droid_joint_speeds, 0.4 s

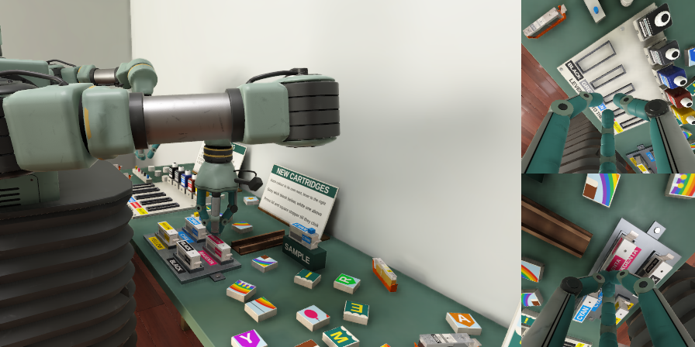R joints 97 28 -100 120 -118 97 63, 400 -83 64, -1 0 -100, -100 1 1, 0, tips 0 -5 146, 5 4 146, -6 4 146. L joints 101 73 -93 118 -123 117 5, 396 383 129, 0 0 -100, 100 -2 0, 17, tips 0 16 147, 14 -8 147, -14 -9 146. Torso joints 266. Base. Camera 42 -746 390, 56 79 -26, 82 -56 5

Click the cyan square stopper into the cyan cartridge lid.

[-0.04, -0.55, 0.06, -0.57, 0.05, 0.03, -0.03, 0.89, 0.000, -0.020, 0.015, 0.021, 0.013, 0.020, -0.022, 0.012, 0.019, 0.00, 0.00, 0.00, 0.00, 0.00, 0.00, 0.01, 0.88, 0.000, 0.000, 0.000, 0.000, 0.000, 0.000, 0.000, 0.000, 0.000, 0.000, 0.000, 0.000, 0.000]
